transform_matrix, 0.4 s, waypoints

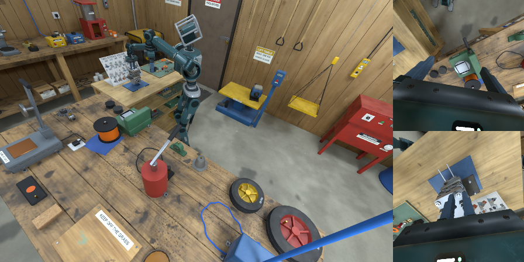R 563 -208 1089, 0 0 -100, 90 43 0, 19. L 390 357 1351, 0 0 -100, 0 100 0, 110. Base. Camera 433 1571 1887, -26 -67 -69, -96 25 12
right matrix: -0.433 0.901 0.003 0.563 0.901 0.433 0.002 -0.208 0.001 0.003 -1.000 1.089; gripper: 0.019
left matrix: -1.000 -0.002 0.004 0.390 -0.002 1.000 -0.003 0.357 -0.004 -0.003 -1.000 1.351; gripper: 0.110
base: 0.000 0.000 0.000

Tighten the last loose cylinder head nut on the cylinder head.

right matrix: -0.812 0.583 0.002 0.563 0.583 0.812 0.003 -0.209 0.000 0.004 -1.000 1.078
